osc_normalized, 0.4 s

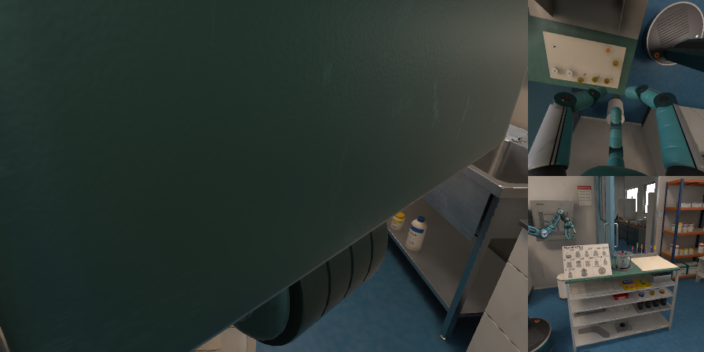R 133 559 311, 1 0 -100, -83 -56 0, 32, tips 0 -24 152, 21 12 153, -21 12 152. Base. Camera -68 -121 655, 63 65 -43, 74 -67 5

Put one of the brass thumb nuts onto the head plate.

[0.009, -0.003, 0.001, 0.000, 0.000, 0.000, 0.57, 0.000, 0.000, 0.000, 0.000, 0.000, 0.000, 0.000, 0.000, 0.000, -0.166, -0.004, 0.085]
